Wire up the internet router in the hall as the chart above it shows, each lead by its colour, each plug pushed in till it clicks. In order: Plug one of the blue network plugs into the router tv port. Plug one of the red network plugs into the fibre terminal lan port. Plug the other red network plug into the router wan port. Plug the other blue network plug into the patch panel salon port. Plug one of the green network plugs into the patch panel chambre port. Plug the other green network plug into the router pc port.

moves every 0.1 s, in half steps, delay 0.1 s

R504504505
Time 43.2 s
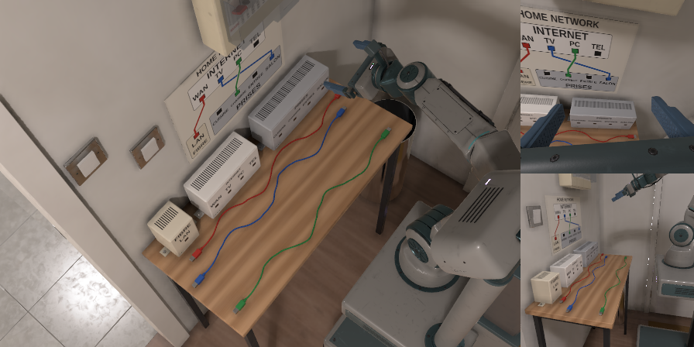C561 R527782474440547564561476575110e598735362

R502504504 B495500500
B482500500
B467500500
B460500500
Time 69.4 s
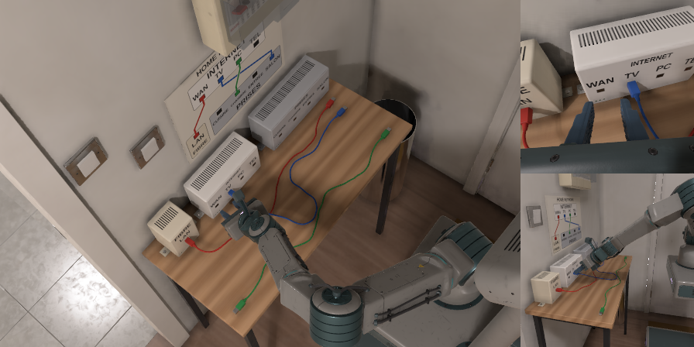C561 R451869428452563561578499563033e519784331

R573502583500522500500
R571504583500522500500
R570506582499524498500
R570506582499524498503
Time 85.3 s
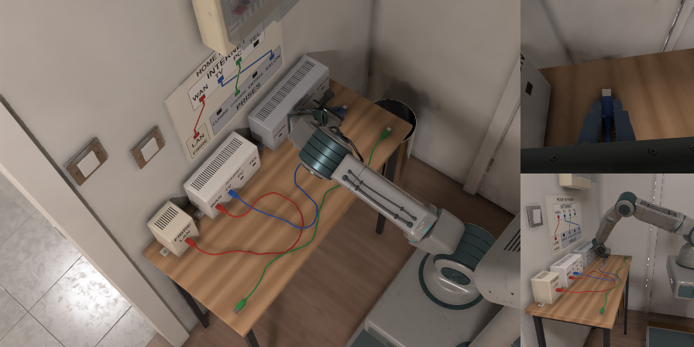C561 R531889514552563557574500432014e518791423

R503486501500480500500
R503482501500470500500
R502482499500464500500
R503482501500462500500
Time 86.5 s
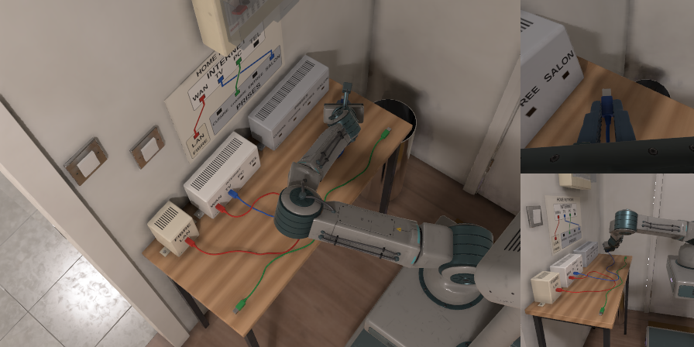C561 R533878514503564577600499497014e501810397

R503496521500460500500
R497502521500460500500e502526513
R490508520500462500500e502528513
R489510519501462502500
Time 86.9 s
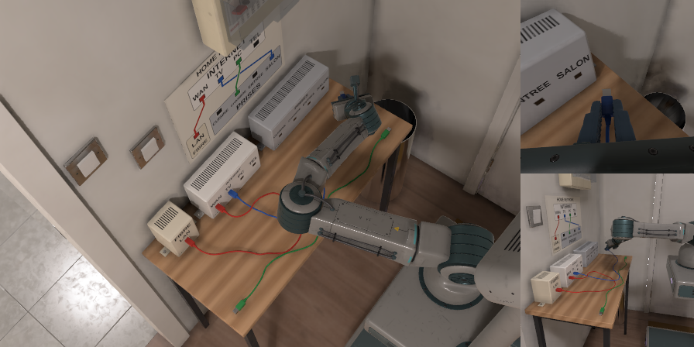C561 R533876517480564574596499526014e502818404

R487510519501462502500
R486510518500462500500
R484510517500460500500e510506522
R485510516498460501500e511510523
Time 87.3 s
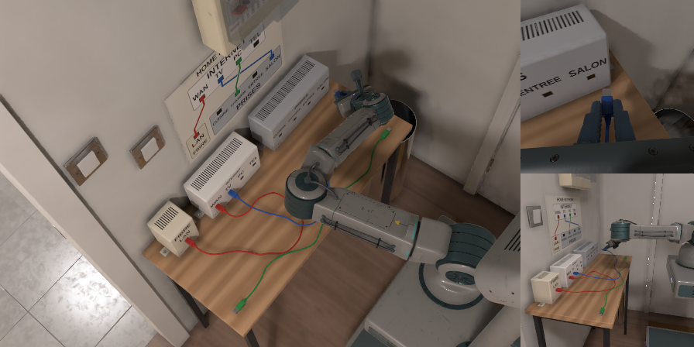C561 R530877520460564566585499552014e506822415

R487508515498462501500e509512518
R486506513500466500500
R491510509500476500500
R495508507500486500500
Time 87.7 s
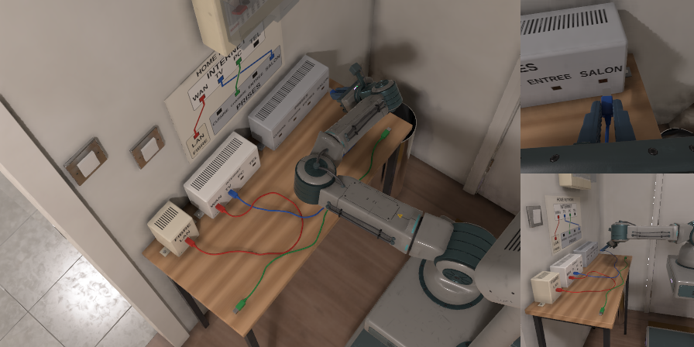C561 R527878523444564552567499574014e512825426

hold
hold
hold
R497502504
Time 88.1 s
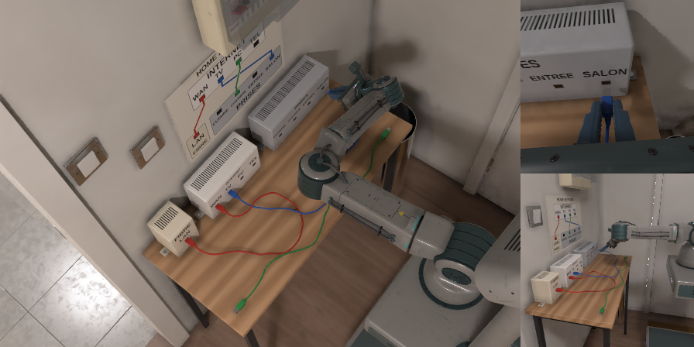C561 R526879524441564548563499578014e514825428

R495502507
R494502510
R494504510
R494504510
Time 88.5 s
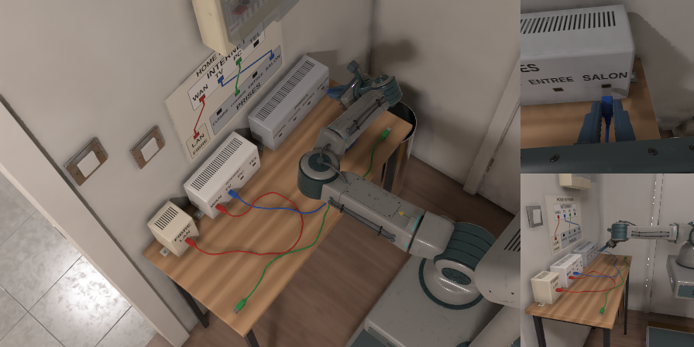C561 R525879525441564549563499578014e514825428

R493502508
R494502510
R492502511
R492502511e480500472
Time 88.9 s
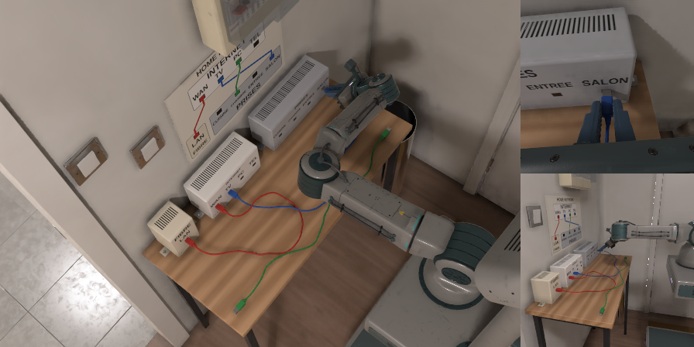C561 R523879526441564548563499578014e514825429

R490502511
R490502511501500502500
R488502512
R487502515
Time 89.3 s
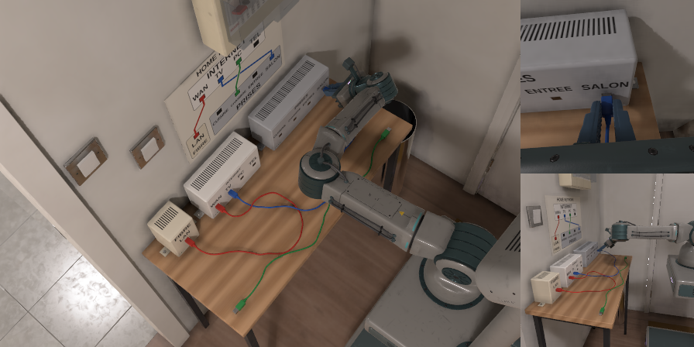C561 R522879527441565548563500578014e514826429

R485502516
hold
R495502507
R498502505
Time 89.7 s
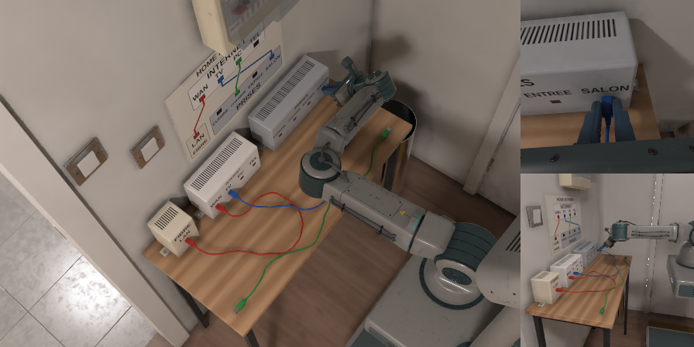C561 R521879528441565548563500578014e514825429

R501502502
R504502500
R505502497
hold
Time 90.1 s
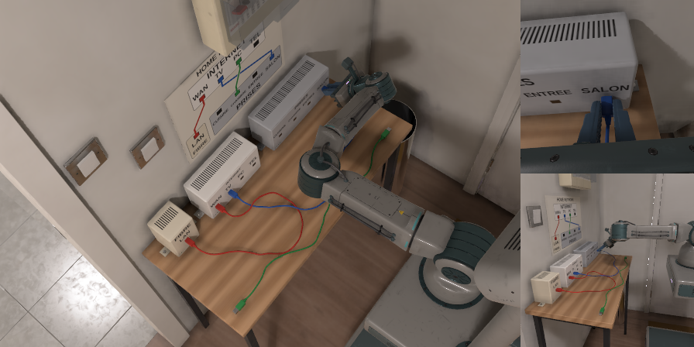C561 R521879527440564549563499578014e514825429

hold
R503502501498500501514
R501504502498500501513e479502470
Re481502469
hold
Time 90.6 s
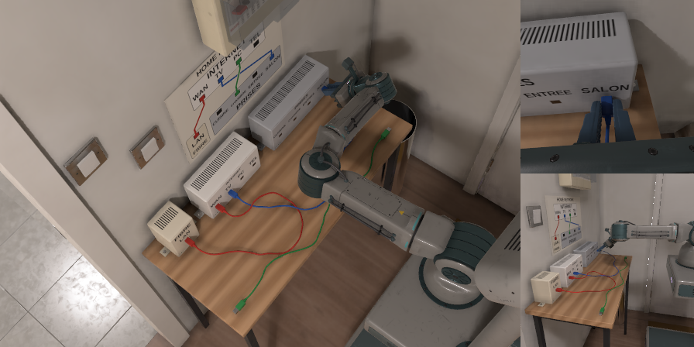C561 R521879527440564549563500578014e514826429

hold
R501500502
R505496497
R512488492
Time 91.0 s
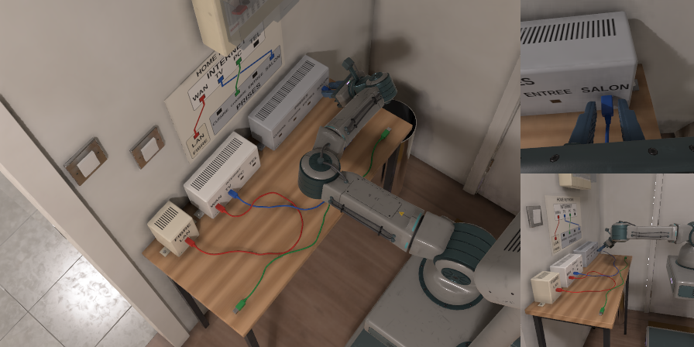C561 R521879527440564549563500578027e514826429

R519480489499506498500
R524476484499512498500
R526478481500522500500e462474434
R528482480500532500503e455482420
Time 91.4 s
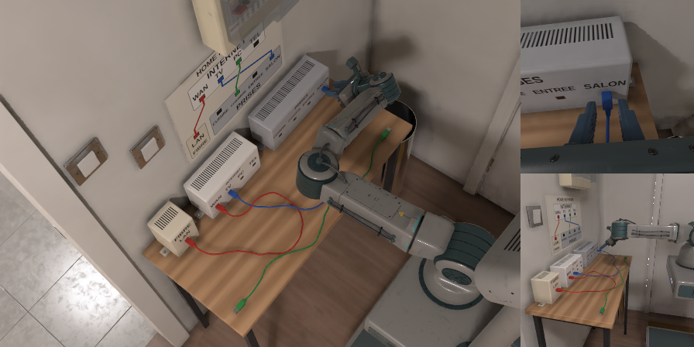C561 R525875524443564551566500575027e512822427

R529486477500536500500e453482412
R530490475500536500500e457478410
R532496474498536501500e463480414
R532496474497536499500e463486409
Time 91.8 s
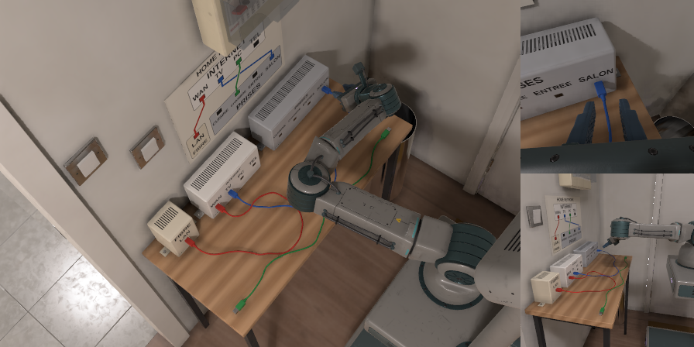C561 R531871519457564564583500556030e507819416

R532498474499536498500
R532502474500536500500
R534504473500536500500
R533506471497536499500e477484411
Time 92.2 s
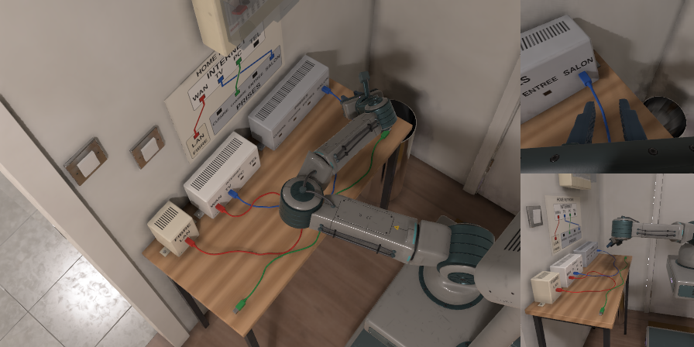C561 R538870513475564573595500532030e502816405

R531508472497536499500
R531506472500536500500
R531508472500536500500
R531508472499538498500e491466422
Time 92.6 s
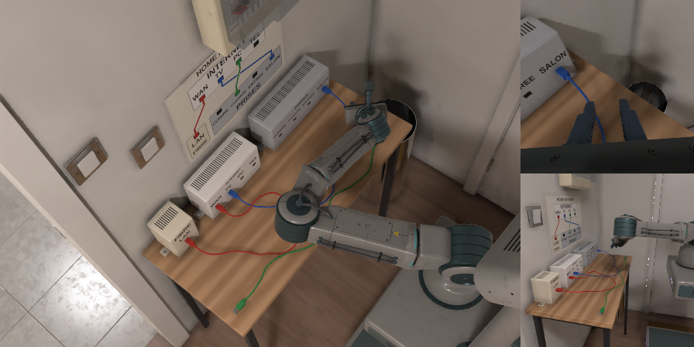C561 R544870506495564576600501506030e500813395

R534510473497538499500
R533512471497536499500
R533514471497536499500
R531512472499536498500
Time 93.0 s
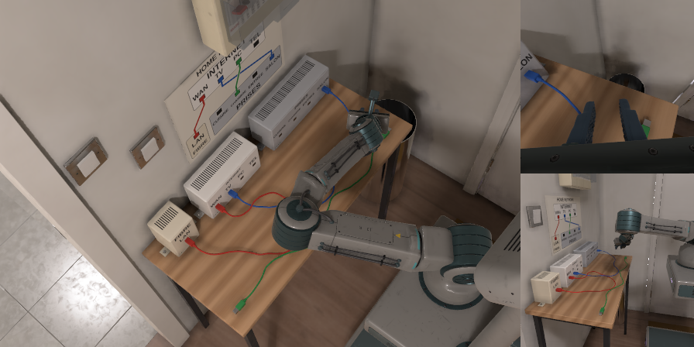C561 R551872499517565574598500478030e500806389

R531514472500538500500
R533518471498538501500
R528520475497536499500
R520522482500534500500
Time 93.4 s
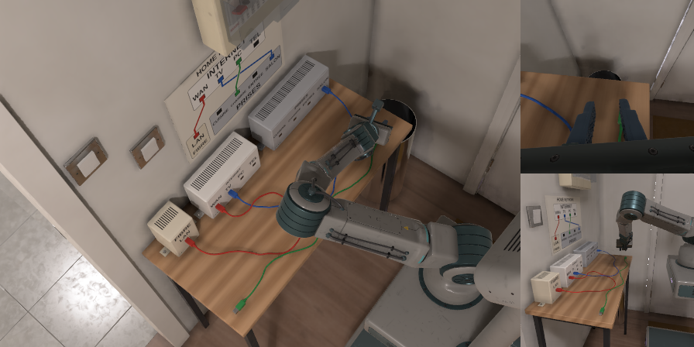C561 R558874493536565567588500452030e507787392

R510520489500530500500
R503520496497524499500
R501512502498514501500
hold
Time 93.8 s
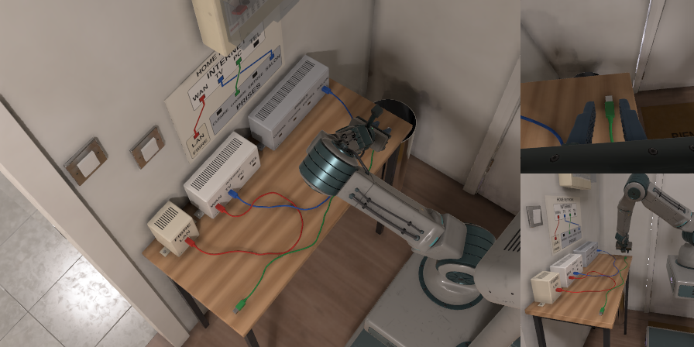C561 R560878490550565557575500434030e520772406

hold
hold
hold
R501504502
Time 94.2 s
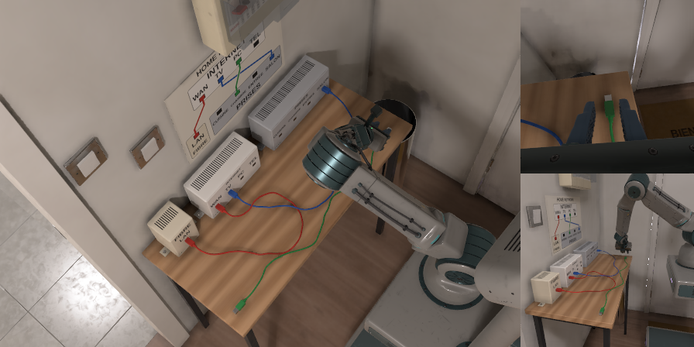C561 R560878490551565556574500433030e521771408

R504508505
R509512509
R511522513500498500500
R511534513
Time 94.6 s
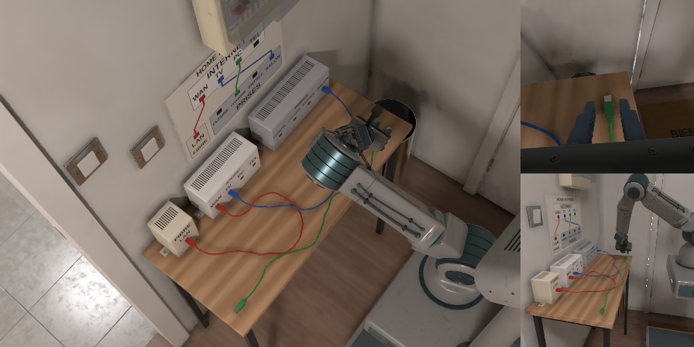C561 R561879490551565556574500433030e520773408

R507542510500498500500
R503540505500496500500
R501534502
R501524502500498500500
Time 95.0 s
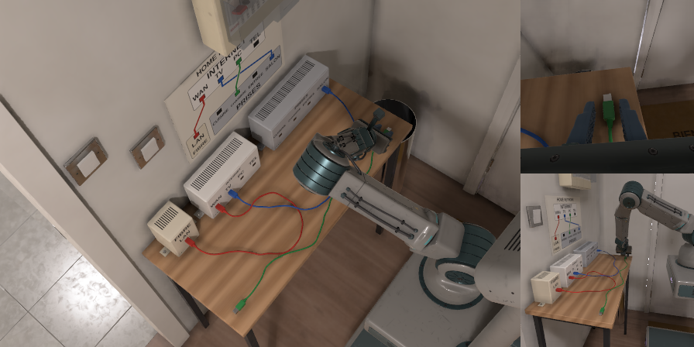C561 R562886492550565557575500434030e514782409

R501514502500498500500
R501508502
hold
hold
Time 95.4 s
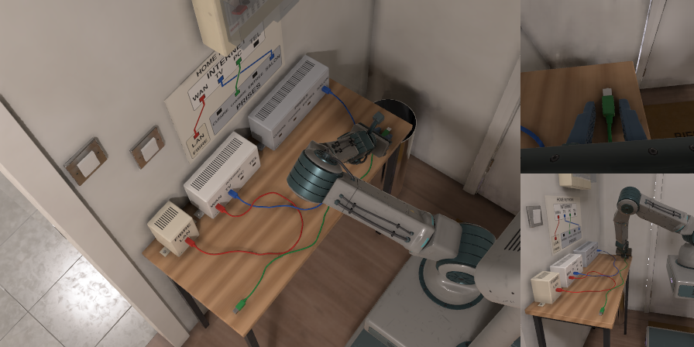C561 R562889492549565558576500435030e512787408

R501502502500500500470
hold
hold
hold
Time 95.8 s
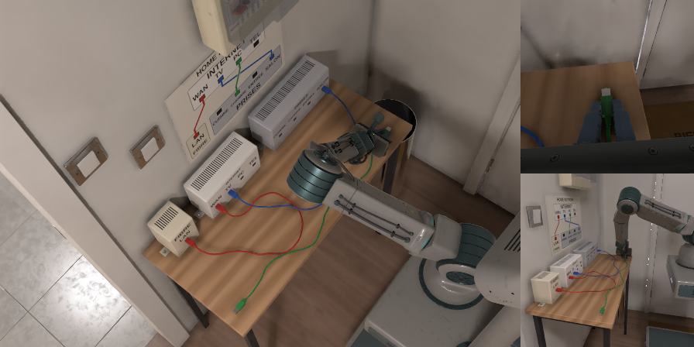C561 R562889492549565558576500435014e512787408

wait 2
R503494501500498500500
R504482498500492500500
R499470498500482500500
R490462498500470500500e446552377
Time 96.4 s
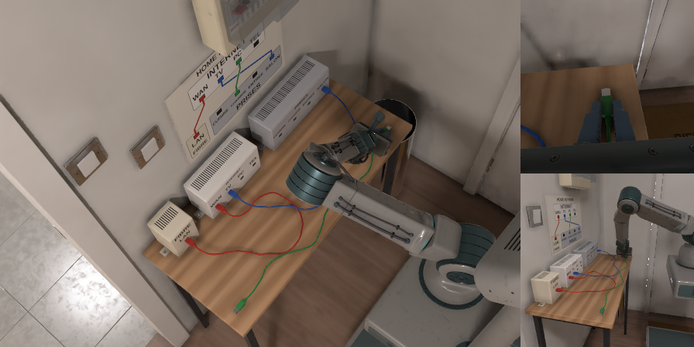C561 R562887492548565559578500437014e511787405

R474462497500464500500e445576367
R462466498500462500500e460574379
R456478501500462500500e474562399
R452486501501462502500e483552413
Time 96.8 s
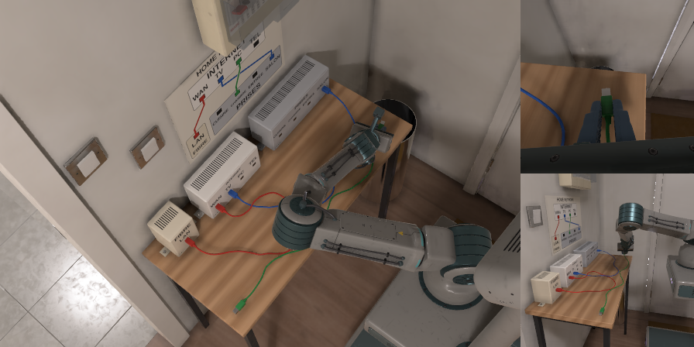C561 R557879491532566568591499458014e500803386

R447492501501462502500e490546423
R445496502500462500500e493540430
R448498503500464500500
R448498503500464500500
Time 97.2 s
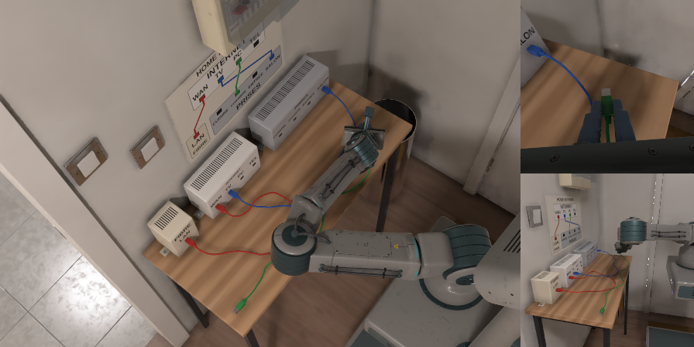C561 R545876490512565575599499485014e498816377

R449502505500462500500
R446504504501462502500
R446502504501462502500e500524467
R446502504500462500500e498524472
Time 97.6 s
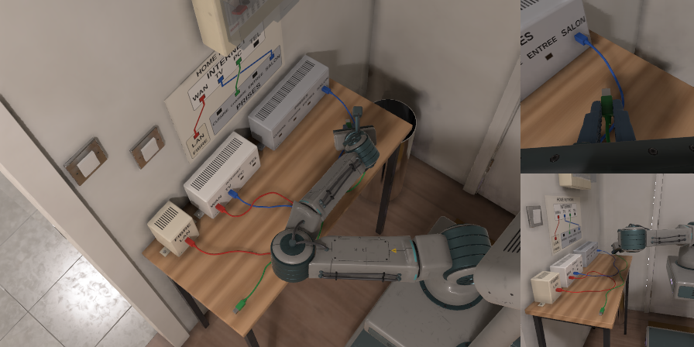C561 R534875491491565575599499513014e497822376

R447506505500462500500e499516479
R448508507498462501500e498512483
R446504508498462501500
R449506509500462500500
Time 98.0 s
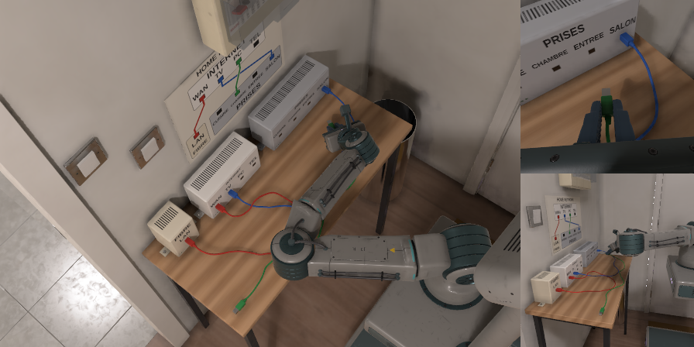C561 R522876491470566569592499540014e497827379

R448508512500462500500e500510496
R451512514500462500500e501518502
R456512519501464502500e502516508
R463512520499466503500e502510513
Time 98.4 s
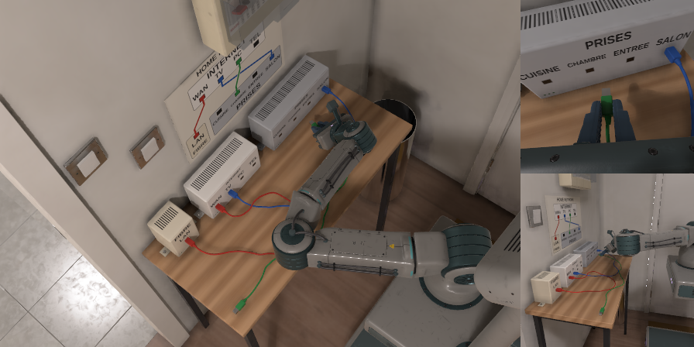C561 R510877493452566558577499564014e498830387

R473510517498476501500e500508500
R482508513500488500500e498500487
R492506506e495500471
R500504504
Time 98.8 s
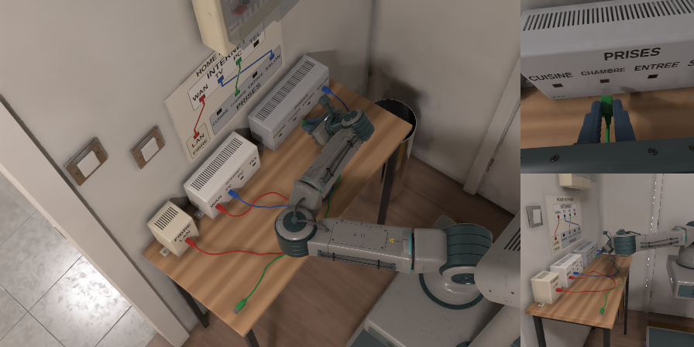C561 R504879496442566548564499577014e499832394

R502502504500500500500
hold
hold
hold
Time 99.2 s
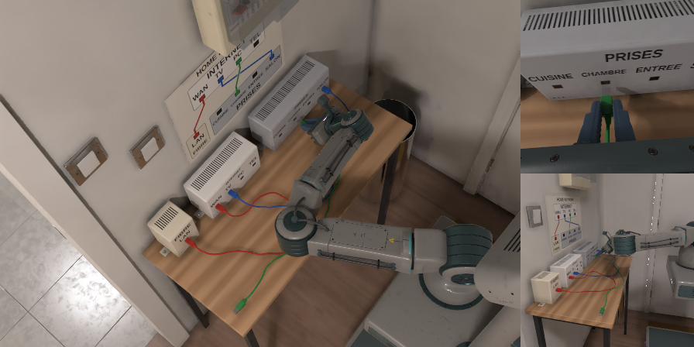C561 R504879497442566548564499577014e499832395

R498502505
R495504507
R493504508
R493502508
R492502511
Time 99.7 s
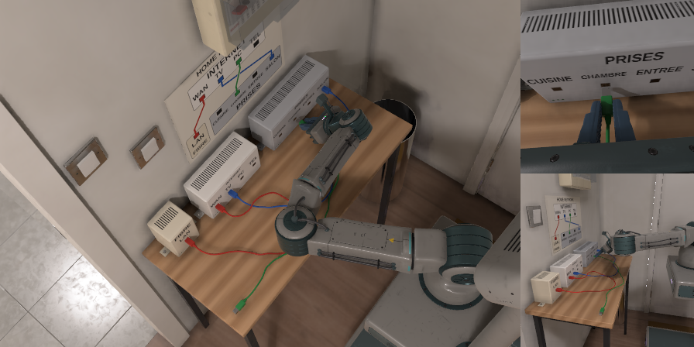C561 R502879498442566548564499577014e499832395

R492502511
R494504510
R493502508
R492502511
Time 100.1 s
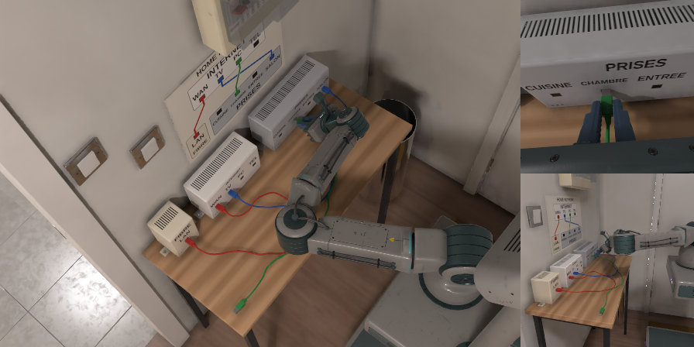C561 R501879499442566548563499577014e499831396

R490502511e494502469
R490502511e494504469
R488502512e494502469
R485502516e493502468
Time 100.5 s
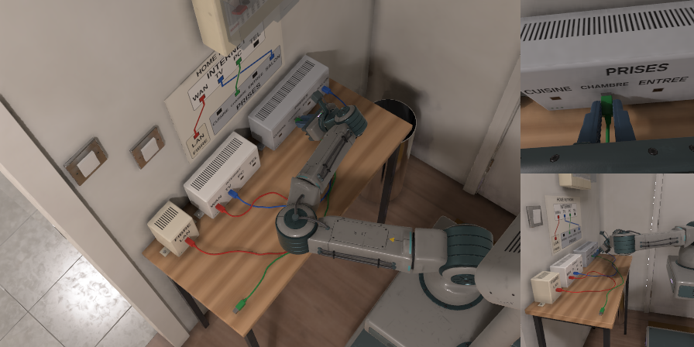C561 R500879500442566548563499577014e500831396

R487502515
R494502510
R496504506
R500504504
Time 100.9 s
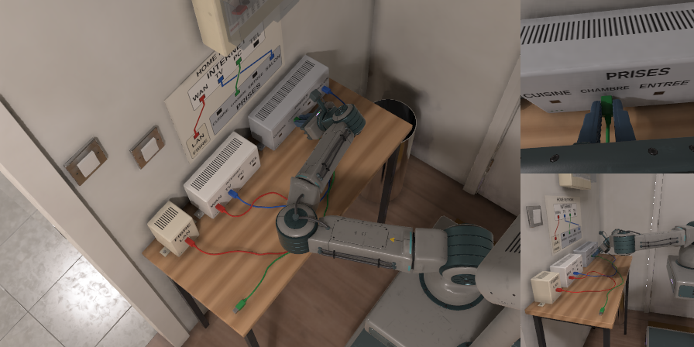C561 R499879500443567547563500577014e500831396

R503502501
R506502499
hold
hold
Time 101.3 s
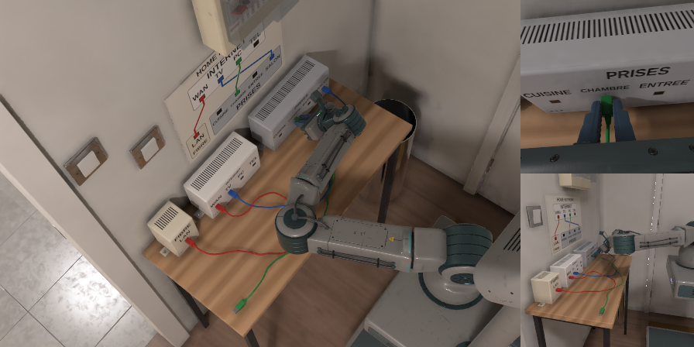C561 R499879500442566548564499577014e500831396

R503504501498500501515
R501504502498500501513
hold
R500500500
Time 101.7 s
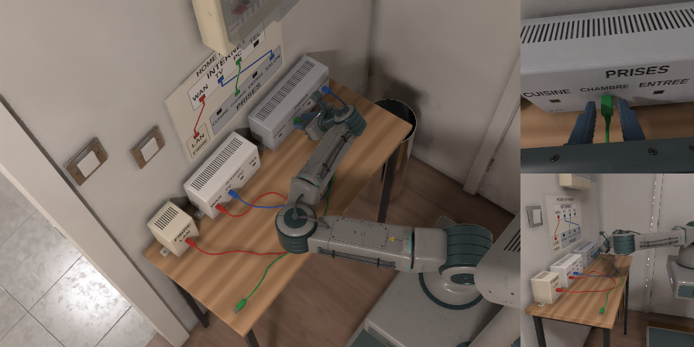C561 R499879500442566548564500577027e500831396

R507488488
R515474471e488482443
R511468444500494500500e486482420
R500470420500488500500e485482405
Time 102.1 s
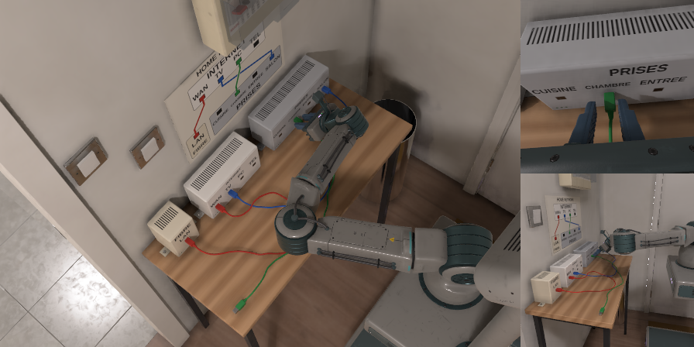C561 R500876497442566548563500577027e499829394

R486478407500478500500e489482403
R477490402499468498503e492496404
R474492404500464500500e494492410
R473498402500464500500e500474411
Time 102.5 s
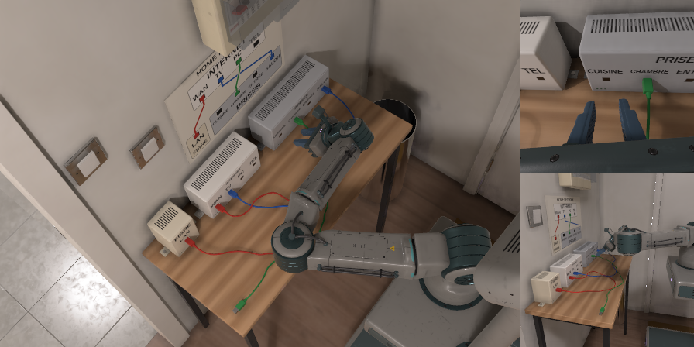C561 R498871478435566539551499586030e497827381

R469500402498464501500e502442412
R469502402498464501500e507434412
R469504402500464500500e513436412
R467504403499464498500e517442410
